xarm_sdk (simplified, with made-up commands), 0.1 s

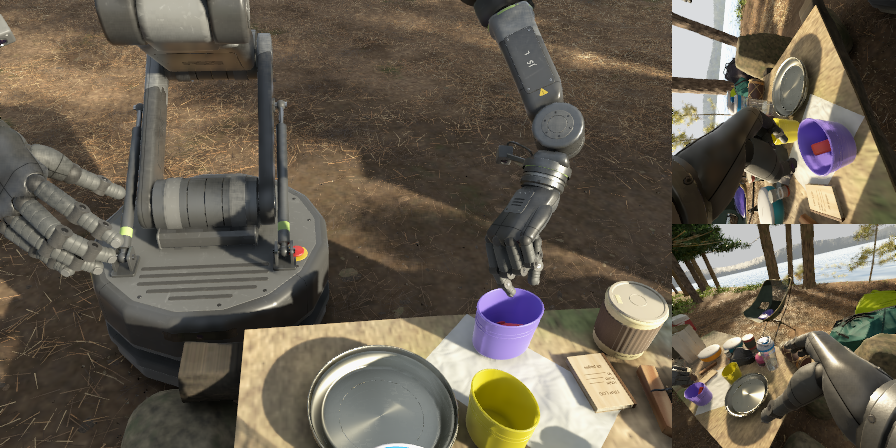R 501 4 360, -7 77 -64, 97 20 15, 96, tips 15 -12 123, 21 106 124, 4 106 125, -13 107 122, -28 104 102. L 408 519 144, 43 24 -87, -42 91 4, 15, tips 15 -25 124, 15 -68 126, 6 -43 72, -10 -40 63, -22 -40 56. Camera 973 198 707, -78 7 -62, 7 100 1
right.set_servo_cartesian([500.9, 4.2, 359.9, 166.8, -49.3, 112.0])
right.set_gripper_position(850)
right.move_thumb(14.9, -12.0, 123.1)
right.move_index(21.1, 105.6, 124.2)
right.move_middle(3.9, 106.3, 125.3)
right.move_ring(-12.6, 106.7, 121.6)
right.move_little(-28.1, 104.3, 102.2)
left.set_servo_cartesian([408.4, 518.6, 143.5, 177.2, 29.0, -156.8])
left.set_gripper_position(137)
left.move_thumb(15.2, -25.2, 124.3)
left.move_index(15.3, -68.3, 125.8)
left.move_middle(6.4, -43.0, 71.9)
left.move_ring(-10.1, -40.4, 62.9)
left.move_little(-22.0, -39.9, 56.2)

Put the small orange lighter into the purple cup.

right.set_servo_cartesian([500.9, 4.0, 359.7, 166.8, -49.3, 112.0])
left.set_servo_cartesian([399.0, 508.7, 183.1, 177.4, 29.0, -156.8])
left.set_gripper_position(136)
left.move_thumb(15.0, -24.6, 124.5)
left.move_index(15.2, -67.4, 125.7)
left.move_middle(6.4, -43.0, 73.9)
left.move_ring(-10.1, -40.4, 64.9)
left.move_little(-21.0, -38.6, 57.9)
